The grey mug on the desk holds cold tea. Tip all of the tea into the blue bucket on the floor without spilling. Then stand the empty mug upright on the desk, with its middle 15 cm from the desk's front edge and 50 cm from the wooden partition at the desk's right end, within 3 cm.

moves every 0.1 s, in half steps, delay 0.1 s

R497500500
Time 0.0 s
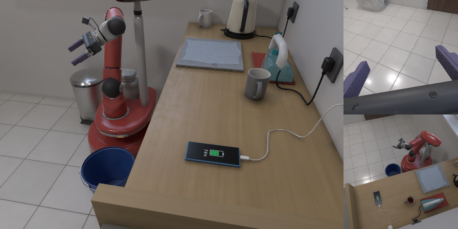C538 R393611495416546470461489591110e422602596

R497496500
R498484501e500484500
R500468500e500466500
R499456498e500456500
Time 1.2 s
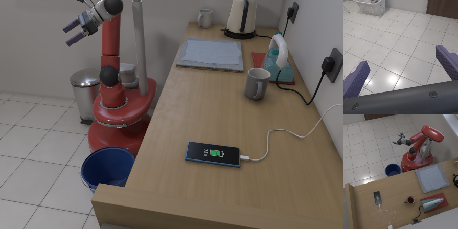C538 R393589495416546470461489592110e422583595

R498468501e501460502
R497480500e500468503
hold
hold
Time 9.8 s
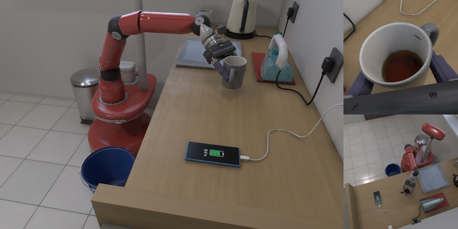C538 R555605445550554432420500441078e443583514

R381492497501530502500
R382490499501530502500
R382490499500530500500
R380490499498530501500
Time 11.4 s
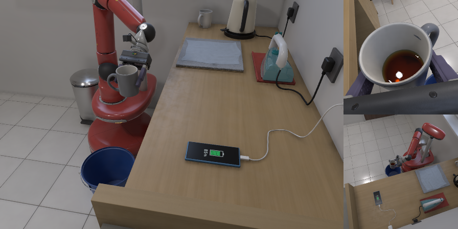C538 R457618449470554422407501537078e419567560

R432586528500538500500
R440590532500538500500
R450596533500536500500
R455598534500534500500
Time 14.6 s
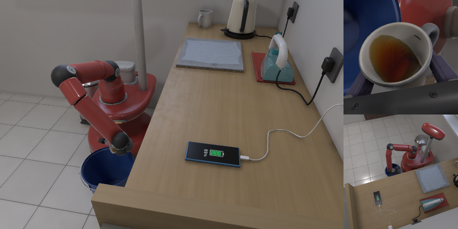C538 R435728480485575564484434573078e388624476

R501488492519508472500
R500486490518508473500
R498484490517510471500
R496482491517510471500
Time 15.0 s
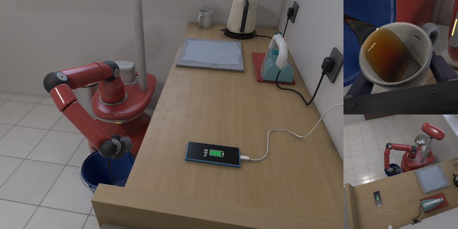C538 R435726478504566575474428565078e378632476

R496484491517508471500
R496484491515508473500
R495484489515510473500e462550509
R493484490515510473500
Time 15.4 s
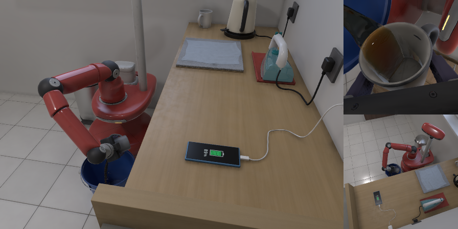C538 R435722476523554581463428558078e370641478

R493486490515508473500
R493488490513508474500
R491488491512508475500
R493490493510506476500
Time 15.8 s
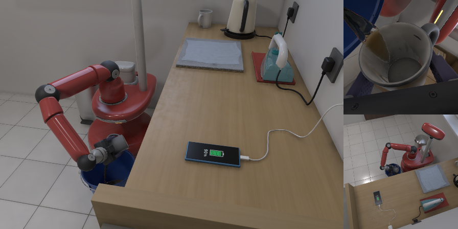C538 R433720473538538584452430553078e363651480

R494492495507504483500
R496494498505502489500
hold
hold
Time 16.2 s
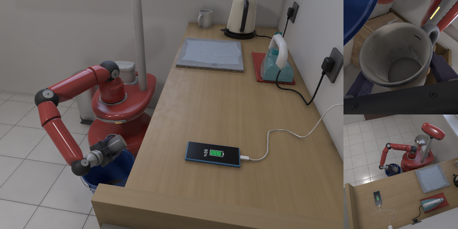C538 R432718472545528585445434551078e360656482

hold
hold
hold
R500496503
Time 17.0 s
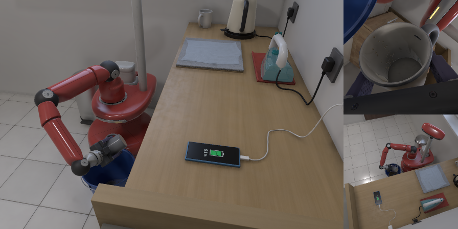C538 R432718472545528585444434551078e359656482

hold
hold
hold
hold
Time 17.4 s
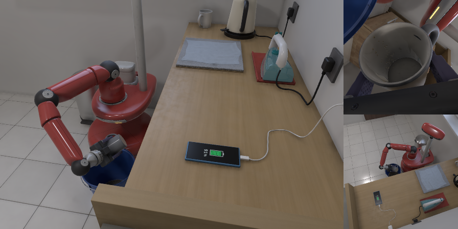C538 R432718472545528585444434551078e360656482

hold
hold
hold
hold
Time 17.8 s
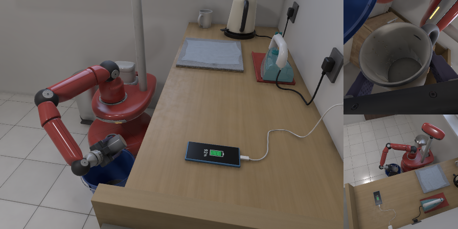C538 R432718472545528585444434551078e360656482

hold
hold
hold
hold
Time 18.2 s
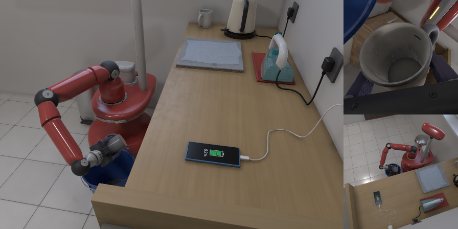C538 R432718472545528585444434551078e360656482

hold
hold
R500496503500500503500
R498494504499496506500
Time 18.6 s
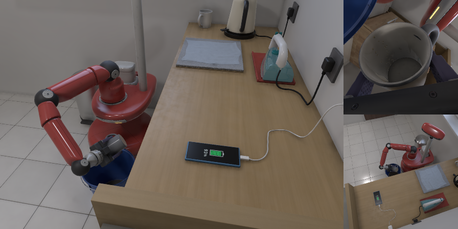C538 R432718472545528585444434551078e360656482

R497492507496492512500
R497492509493488517500
R494490512489482522500
R492490513487478526500
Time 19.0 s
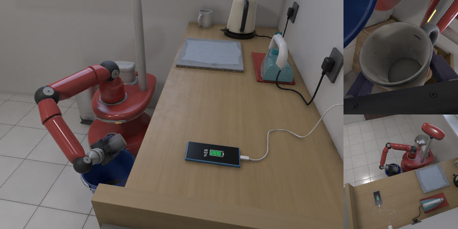C538 R431717474538534586448431550078e362651481

R490490514484478526500
R488490514484478526500
R488488514481478525500
R489484512481478525500
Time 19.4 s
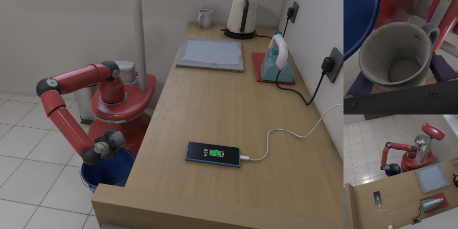C538 R429716476515549586453427550078e369639479

R490478510480478524500
R491474504480478524500
R493466500477478523500e535444508
R496458498476480522500e535440512
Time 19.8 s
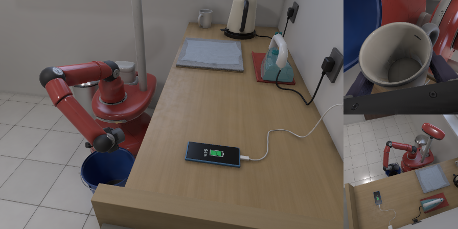C538 R427712478491563577458427554078e377626479

R498452494475480520500e540434519
R502446489475480520500e544436521
R502440486475480520500
R505432482474480518500
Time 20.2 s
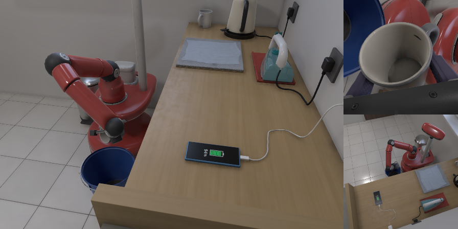C538 R427702477469573561461432562078e385612483

R507426478473480517500
R507422475473480517500
R509418472470480516500
R512412468469480515500e534450545
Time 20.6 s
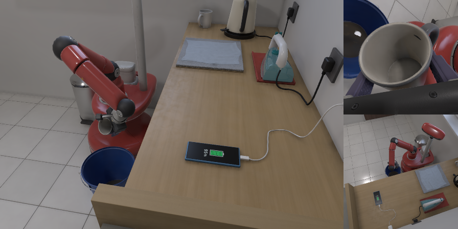C538 R428687472451578539459440569078e394597492

R514406464470480513500
R514404461469482512500
R516402460468482510500
R517402459468480510500
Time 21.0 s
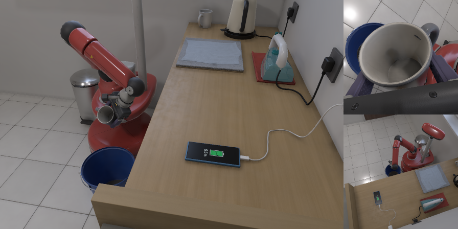C538 R431668464440579513454453576078e401586503

R522404458468478510500e523470540
R525406458469478507500e519474538
R527408459469476505500e519476538
R534410462471474503500e518480536
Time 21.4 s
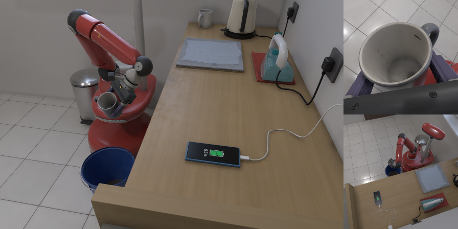C538 R436647454435574484445468577078e406579513

R541414461472474502500
R547420462474472501500
R552426466476470500500
R560430470477470499500
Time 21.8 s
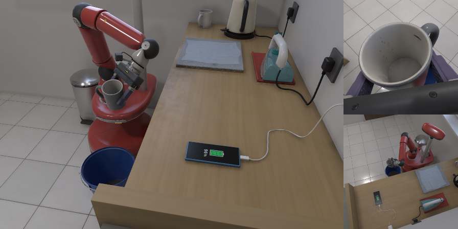C538 R445629446440567457430482570078e409575520

R567436473479468498500e509496506
R571444475482466495500
R576452479485466496500
R581460483488466496500
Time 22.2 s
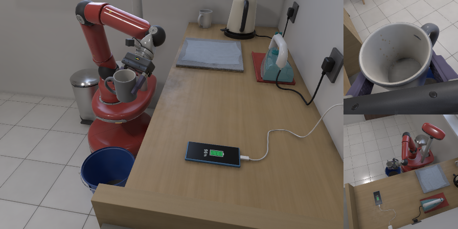C538 R459615439454560434415493553078e412573523

R584468488492464496500e509508484
R586474491494464495500e508512477
R589482494495464496500e512512472
R591490498496464498500e517514469
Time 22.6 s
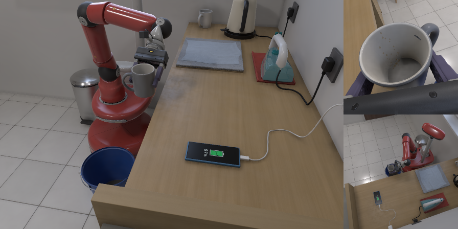C538 R478608436475556421404499529078e414575521

R590494500499466498500e520516466
R592496502499466498500e524520464
R590496500499466498500e525522463
R590498500500466500500e527524462
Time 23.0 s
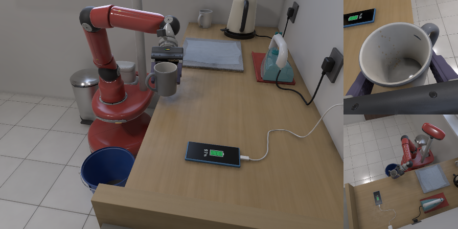C538 R498607435497555417400500504078e417578514

R588500500500466500500e530526462
R586504501499468498500e531526464
R579510501499470498500e529528465
R569520501500474500500e526526467
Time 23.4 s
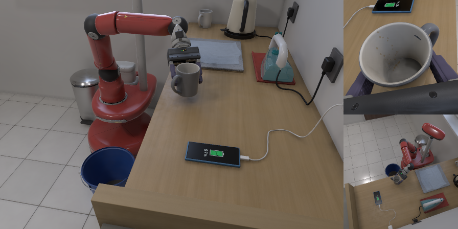C538 R518608435518555418402500479078e423583506

R544528501500482500500e519522475
R524534503499490498500e509516482
R509528503
R501520502
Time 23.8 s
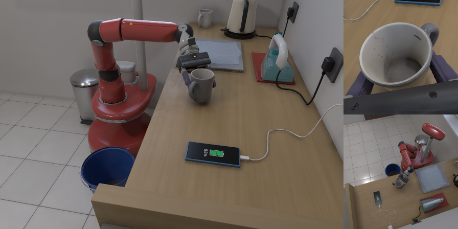C538 R529614435529555422406500466078e427587501

hold
hold
hold
R498498501500500500532
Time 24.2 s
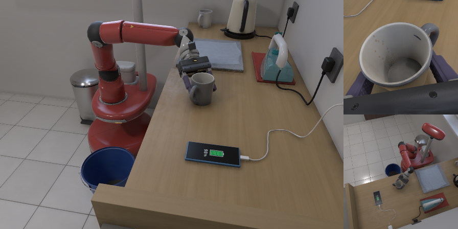C538 R529617434529555422406501465078e427588501

hold
hold
hold
hold
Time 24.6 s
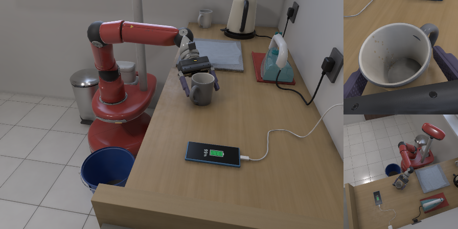C538 R529617434529555422406501465109e427588501

hold
R498498504
R494494509
R493486517
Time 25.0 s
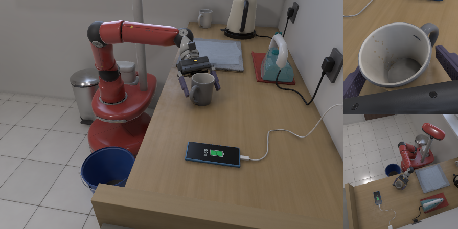C538 R529617434529555422406500465110e427588501

R487476531
R482466544
R479448554
R477436558e484474536
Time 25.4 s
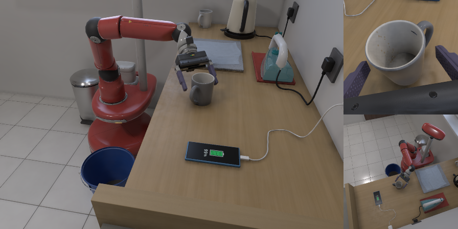C538 R527612441530555422406501465110e424584505

R478426556e485476535
R479424551e491478536
R484430543e497482531
R487444534e499488523
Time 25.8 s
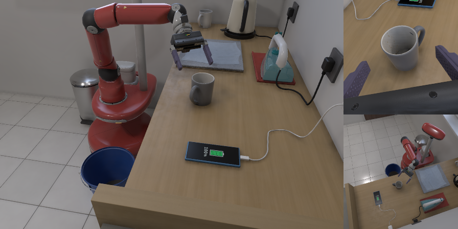C538 R522597452529555422406501465110e420578514

R490462524e502494513
R494476516
R496488508
hold
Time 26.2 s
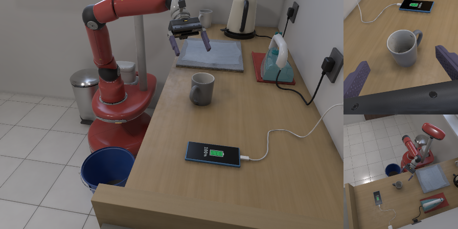C538 R521588458529555422406500465110e419576518

hold
R498498501
hold
hold
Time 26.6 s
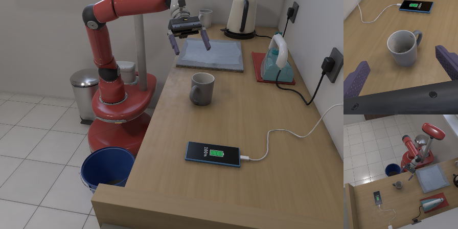C538 R520588458529555422406500465110e419576518

hold
hold
hold
hold
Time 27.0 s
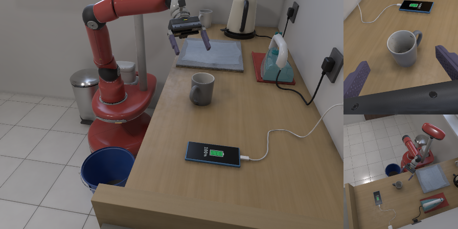C538 R520588458529555422406501465110e419576518

hold
hold
hold
hold
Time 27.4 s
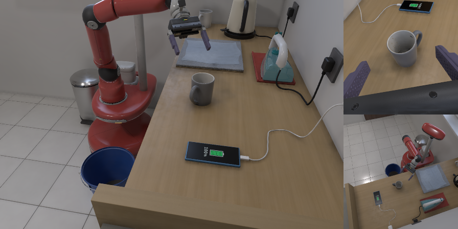C538 R520588458529555422406501465110e419576518

hold
hold
hold
hold
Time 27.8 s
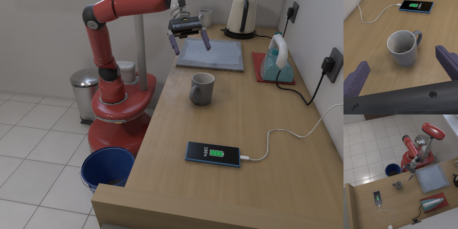C538 R520588458529555422406501465110e419576518

done
